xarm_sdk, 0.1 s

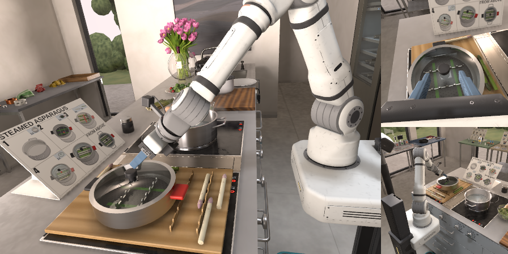R 609 261 1098, 73 -11 -67, -15 -99 0, 59. Base. Camera 308 784 1419, 26 -88 -39, -97 -23 -11
arm.set_servo_cartesian([608.7, 261.3, 1098.4, -179.9, -47.7, -8.8])
arm.set_gripper_position(455)
base.move(0.0, 0.0, 0.0)

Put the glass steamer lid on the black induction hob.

arm.set_servo_cartesian([608.4, 261.3, 1098.8, -179.8, -47.8, -8.8])
base.move(15.7, -0.5, 0.4)
